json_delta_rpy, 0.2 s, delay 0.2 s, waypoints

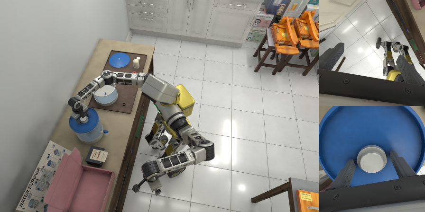R 560 -286 222, 0 0 -100, -92 -38 0, 74. L 369 400 508, 0 0 -100, 0 -100 0, 110. Base. Camera 469 626 1591, -27 -46 -85, -87 49 1

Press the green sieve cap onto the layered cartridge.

{"right": {"position": {"x": 0.0, "y": 0.0, "z": 2.0}, "rotation": {"roll": 0.2, "pitch": 0.2, "yaw": -0.4}}, "left": {"position": {"x": 0.4, "y": -0.1, "z": -0.1}}, "base": {"forward": -0.2, "left": 0.0, "turn_left": 0.0}}
